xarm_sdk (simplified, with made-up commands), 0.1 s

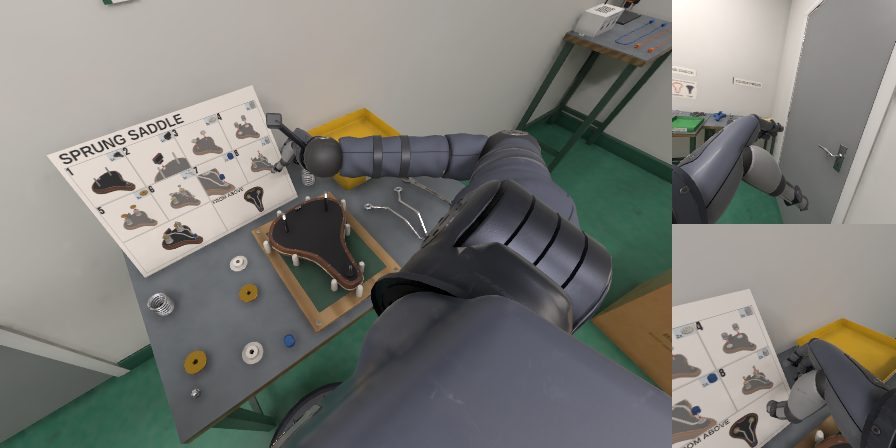R 552 -388 950, 63 26 -73, 45 -89 8, 38, tips 15 11 124, 15 84 126, 6 44 75, -10 40 66, -21 39 59. L 503 359 1205, 86 7 -50, -17 -89 -42, 96, tips 15 12 123, 21 -106 124, 4 -106 125, -13 -107 122, -28 -104 102. Base. Head -50 53. Camera 97 -57 1417, 38 -46 -80, -77 -64 0
right.set_servo_cartesian([551.6, -387.7, 950.3, 174.0, -42.9, 30.9])
right.set_gripper_position(338)
right.move_thumb(14.8, 10.5, 124.5)
right.move_index(14.6, 83.6, 125.9)
right.move_middle(5.9, 43.8, 74.6)
right.move_ring(-9.8, 40.0, 66.5)
right.move_little(-21.0, 38.8, 59.4)
left.set_servo_cartesian([503.1, 359.2, 1204.8, -139.5, -49.2, -43.5])
left.set_gripper_position(850)
left.move_thumb(15.0, 12.0, 123.1)
left.move_index(21.1, -105.7, 124.2)
left.move_middle(4.0, -106.2, 125.3)
left.move_ring(-12.6, -106.9, 121.5)
left.move_little(-28.2, -104.4, 102.2)
base.move(0.0, 0.0, 0.0)
head.move(-50.0, 53.5)

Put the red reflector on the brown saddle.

right.set_servo_cartesian([560.4, -402.2, 947.0, 171.3, -38.0, 40.7])
right.set_gripper_position(367)
right.move_thumb(14.9, 8.6, 124.3)
right.move_index(14.6, 84.8, 125.8)
right.move_middle(5.8, 43.9, 74.1)
right.move_ring(-9.9, 40.1, 66.8)
right.move_little(-21.3, 38.7, 59.9)
left.set_servo_cartesian([503.1, 359.3, 1204.8, -139.5, -49.2, -43.5])
head.move(-49.9, 53.5)
